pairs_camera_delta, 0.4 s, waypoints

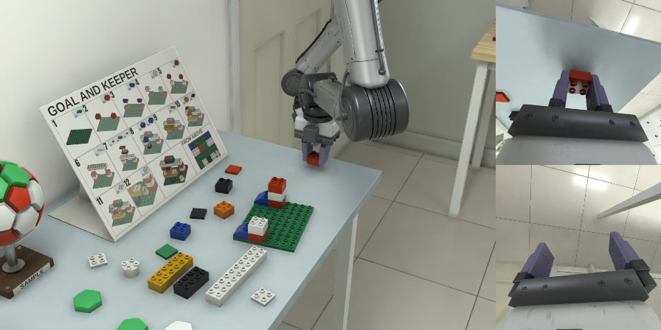R 212 -86 1756, 44 88 18, -20 29 -93, 94. L 163 -22 1442, 0 86 50, 88 24 -42, 31. Base. Camera 1492, -1 -87 -50

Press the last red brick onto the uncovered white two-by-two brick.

R: position x=+0 y=+0 z=+0 | L: position x=-18 y=-21 z=-53 rotation rx=+0.1 ry=-1.5 rz=-0.9 grip=-31 | base forward=+0 left=+0 turn_left=+0.0
